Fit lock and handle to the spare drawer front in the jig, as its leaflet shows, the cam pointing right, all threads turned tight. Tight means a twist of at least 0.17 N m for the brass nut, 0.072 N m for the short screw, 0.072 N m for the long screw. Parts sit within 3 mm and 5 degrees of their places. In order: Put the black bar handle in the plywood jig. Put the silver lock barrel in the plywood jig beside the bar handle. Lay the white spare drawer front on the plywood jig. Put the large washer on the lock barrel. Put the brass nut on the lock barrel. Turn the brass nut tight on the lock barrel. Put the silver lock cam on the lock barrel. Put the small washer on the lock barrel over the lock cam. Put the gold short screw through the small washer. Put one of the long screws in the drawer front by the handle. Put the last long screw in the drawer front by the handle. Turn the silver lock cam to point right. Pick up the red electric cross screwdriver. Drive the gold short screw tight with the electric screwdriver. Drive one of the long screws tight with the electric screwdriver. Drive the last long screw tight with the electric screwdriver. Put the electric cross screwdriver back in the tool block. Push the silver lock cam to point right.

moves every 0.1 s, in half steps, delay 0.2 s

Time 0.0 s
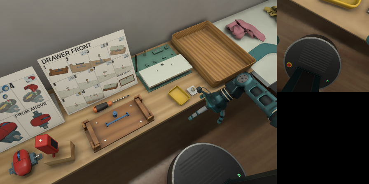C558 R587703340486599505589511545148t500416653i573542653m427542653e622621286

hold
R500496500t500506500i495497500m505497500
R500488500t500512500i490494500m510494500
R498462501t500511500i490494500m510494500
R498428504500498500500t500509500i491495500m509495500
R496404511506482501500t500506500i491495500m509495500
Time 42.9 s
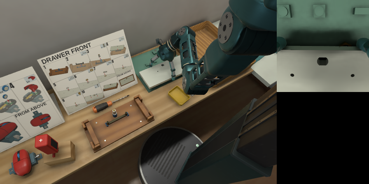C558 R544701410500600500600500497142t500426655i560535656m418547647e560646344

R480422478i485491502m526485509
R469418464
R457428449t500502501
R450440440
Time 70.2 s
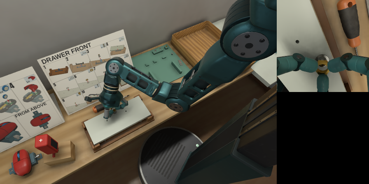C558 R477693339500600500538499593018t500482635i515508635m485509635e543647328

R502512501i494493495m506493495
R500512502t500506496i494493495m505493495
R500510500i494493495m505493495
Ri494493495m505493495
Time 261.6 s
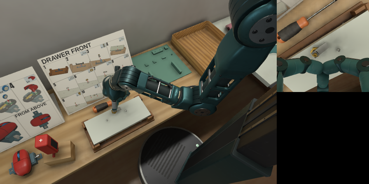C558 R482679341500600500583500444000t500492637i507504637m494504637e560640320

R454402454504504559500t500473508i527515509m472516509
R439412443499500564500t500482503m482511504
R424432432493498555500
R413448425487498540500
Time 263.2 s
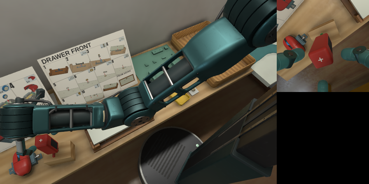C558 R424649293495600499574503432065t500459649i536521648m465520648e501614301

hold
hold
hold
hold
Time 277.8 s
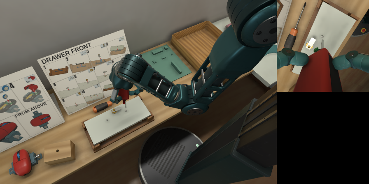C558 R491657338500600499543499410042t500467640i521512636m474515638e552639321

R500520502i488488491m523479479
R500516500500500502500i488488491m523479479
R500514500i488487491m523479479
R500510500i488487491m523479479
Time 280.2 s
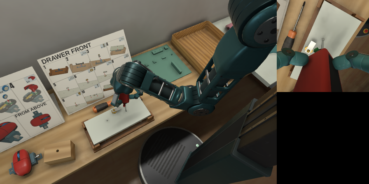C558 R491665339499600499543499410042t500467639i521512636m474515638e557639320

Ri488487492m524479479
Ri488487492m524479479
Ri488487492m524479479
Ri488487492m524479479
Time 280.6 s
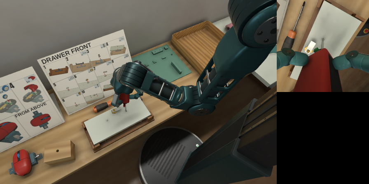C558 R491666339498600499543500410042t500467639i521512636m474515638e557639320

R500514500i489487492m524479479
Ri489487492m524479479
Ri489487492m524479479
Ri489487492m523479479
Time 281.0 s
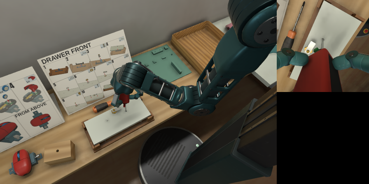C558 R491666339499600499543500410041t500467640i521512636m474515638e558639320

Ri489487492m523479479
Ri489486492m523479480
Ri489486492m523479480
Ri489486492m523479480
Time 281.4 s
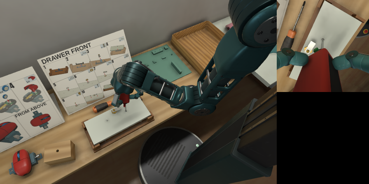C558 R492666339498600498545499411042t500467639i521512636m474515638e558639320

Ri489486492m523479480
R500514500i489486492m523479480
Ri489486492m523479480
Ri489486492m523479480
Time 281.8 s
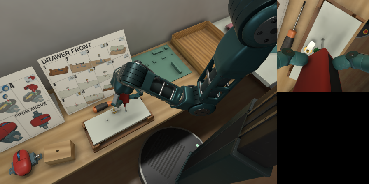C558 R491666339499600499545499411041t500467639i521512636m474515638e558639320

Ri489486492m523479480
Ri489486492m523479480
R500510500500498498500i489486492m523479480
R500508500500494500500i489486492m523479480
R500504500500490500500i489486492m523479480
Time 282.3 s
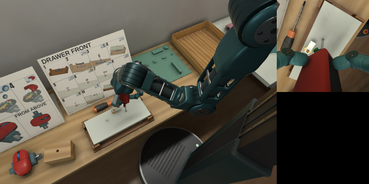C558 R491666339499600499545499411041t500467639i521512636m474515638e558639320

R500500500500490500500i489486492m524479480
R500494500i489486492m524479480
R500488500500498500500i489486492m523479480
R500480500i489486491m524479479
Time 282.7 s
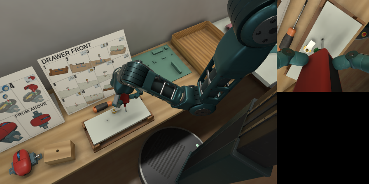C558 R491666339499600499551499414041t500467640i521512636m474515638e559640320

R497474497i489486491m524479479
R481464488500496500500i489486491m524479479
R459458477500492502500i490486491m524479479
R431468461499486502500i490486491m524479479
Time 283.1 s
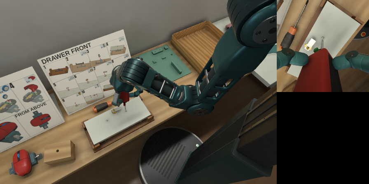C558 R491662338499600499551499414041t500467640i521512636m474515638e557640320

R416486451499484502500i490486491m524479479
R423500453499486502500i490486491m524479479
R444504464500492502500i490486491m524479479
R471504482i490486491m524479479
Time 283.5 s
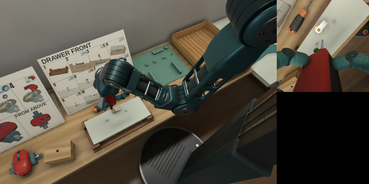C558 R476657330498600498559500420041t500467640i521512636m474515638e543638320

Ri490485491m524479479
R502498501i490485491m524479479
Ri490485491m524479479
R500502500i490485491m524479479
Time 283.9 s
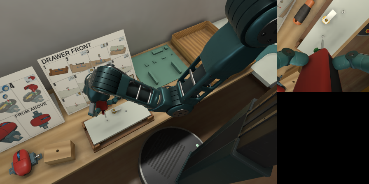C558 R471658327498600498561500421041t500467640i521512636m474515638e538637318

R500512500i490485491m524479479
R502522500i490485491m524479479
R502524501i490485491m524479479
R500520502i490485491m524479479
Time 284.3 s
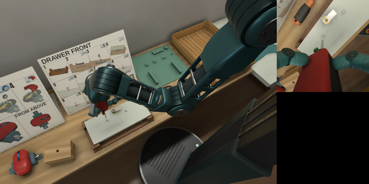C558 R471659327497600498561500421041t500467640i521512636m474515638e538637318

R500516500i490485491m524479479
R500514500i490485491m524479479
R500512500i490485491m524479479
R502510500i490485491m524479479
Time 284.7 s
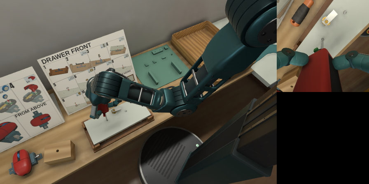C558 R471664327497600498561500421041t500467640i521512636m474515638e541637319

R502512500i490485492m524479480
R500514500i490485492m524479480
R500516500i490485492m524479480
Ri490485492m524479480
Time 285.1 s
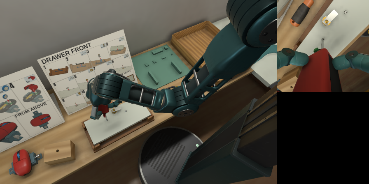C558 R471665327497600498561501421041t500467640i521512636m474515638e542637319

R500516500i490485492m524479480
Ri490485492m524479480
Ri490485492m524479480
Ri490485492m524479480
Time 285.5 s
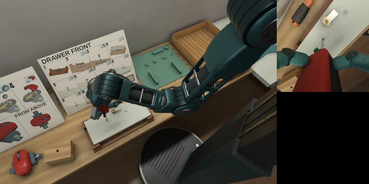C558 R471665327497600498561501421041t500467640i521512636m474515638e542638319

R500516500i490485492m524479480
R500516500i490485492m524479480
R500516500i490485492m524479480
Ri490485492m524479480
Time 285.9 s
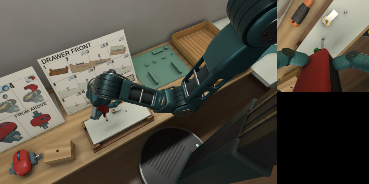C558 R471665327497600498561501421041t500467640i521512636m474515638e542638319

Ri490485492m524479480
R500516500i490485492m524479480
R500516500i490484492m524479480
Ri490484492m524479480
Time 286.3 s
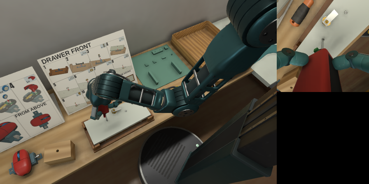C558 R471665327497600498561501421041t500467640i521512636m474515638e542638319

Ri490484492m524479480
Ri491484492m524479480
R500516500i491484492m524479480
Ri491484492m524479480
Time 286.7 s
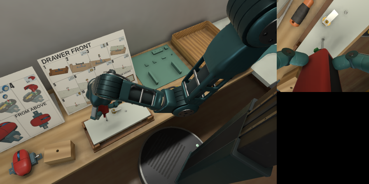C558 R471665327497600498561501421041t500467640i521512636m474515638e542638319

Ri491484492m524479480
Ri491484492m524479480
Ri491484492m524479480
R500516500t500521487i479488485m526485482
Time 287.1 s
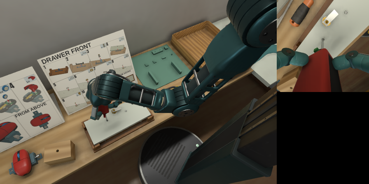C558 R471666327497600498561501421041t500467640i521512636m474515638e542638319

hold
hold
hold
hold
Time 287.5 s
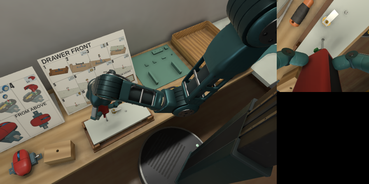C558 R471666327497600498562501421041t500467639i521512636m474515638e542638319

hold
hold
hold
R498516500
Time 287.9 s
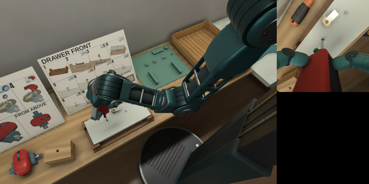C558 R471666327497600498563501422041t500467639i521512636m474515638e542638319

hold
hold
R499512502498498500500
R499510502498494500500
R498506500500492500500
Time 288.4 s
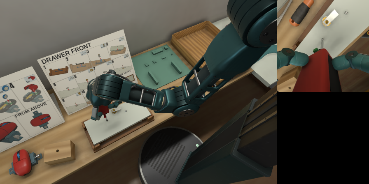C558 R471666327497600498563501422041t500467639i521512636m474515638e542638319

R500502500500490500500
R500496500
R500490500
R500482500
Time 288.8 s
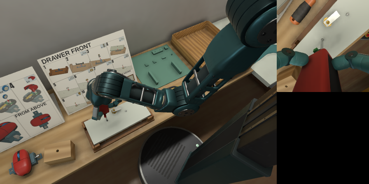C558 R471666327498600498567500426041t500467639i520512636m474515638e543638319

R497474497501500504500
R487464489501502514500
R471454476502502526500
R451456459500504541500
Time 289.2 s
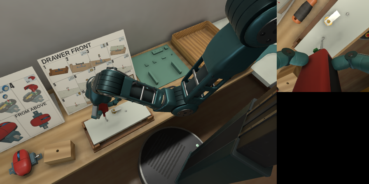C558 R470662326496600498568501427041t500467640i520512636m474515638e542638319

R433464445498502550500
R420476435496500542500
R411484431494500526500
R405492431494500510500
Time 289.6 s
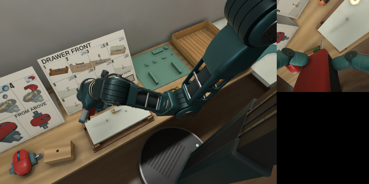C558 R458654317467594498563521425041t500467640i520512636m474515638e543638317

R405500433495500495500
R410506436497500478500
R417508440502498465500
R430508449504498460500
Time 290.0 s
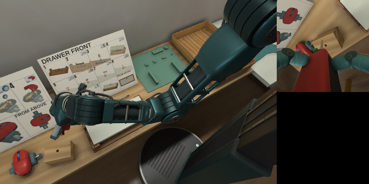C558 R438653303463593495562521425041t500467640i520512636m474515638e530634311

R445508462504498460500
R463508474504498468500
R478506485503500481500
R492502492
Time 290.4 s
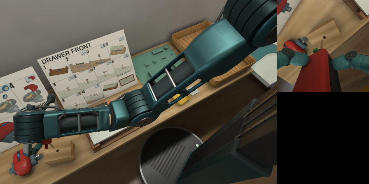C558 R425656293491600497567504426041t500467640i520512636m474515638e505617302

R500498498500500498500
hold
hold
R500512502
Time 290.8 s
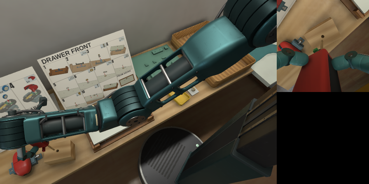C558 R423657292498600498567500426041t500467640i520512636m474515638e498610300

R503526503502500500500
R503526503
R502518501
R500514500
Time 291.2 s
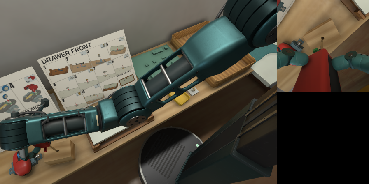C558 R423661292498600499567500426041t500467640i520512636m474515638e499610300

R502516500
R500524500
R502536500
R500542502
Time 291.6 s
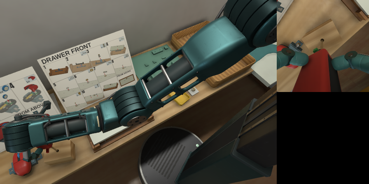C558 R423665292498600499567501426041t500467640i520512636m474515638e499611300

R500540500
R500536500
R502530500
R502522500
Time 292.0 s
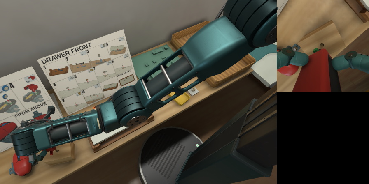C558 R423674292498600499567500426041t500467640i520512636m474515638e499611300

R500514500
R500506500
hold
hold
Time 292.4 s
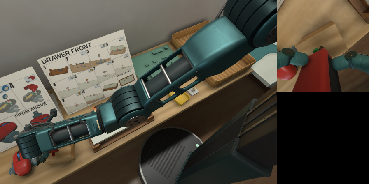C558 R423679292498600499567501426041t500467640i520512636m474515638e498610300

R500500500t500517490i485491489m520487487
Rt500506497i494497497m508495497
Rt500499501i500500501m500500501
Rt500498502i501501500m499501500
Rt500498502i501501499m498501499
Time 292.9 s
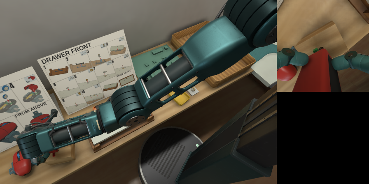C558 R423679292498600499567501426041t500467640i520512636m474515638e498610300

R502500501t500498503i502501499m498501499
Rt500496506i506503500m494503504
Rt500494508i512507509m492504508
R500500500t500496505m494503507
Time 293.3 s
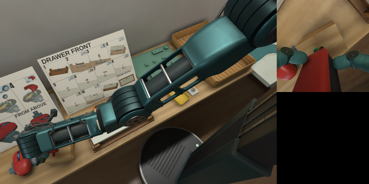C558 R423678292498600499567501426046t500464642i522513636m472516638e498610300

Rt500500499i507504507
Rt500501497
Rt500499499m501500500
Rt500501498
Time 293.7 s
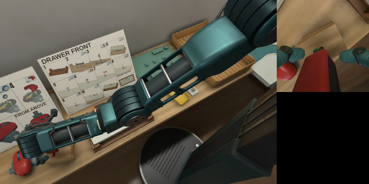C558 R423679292498600499567501426063t500459649i534519645m465520646e498610300

Rt500501499
Rt500501499
hold
R500498500
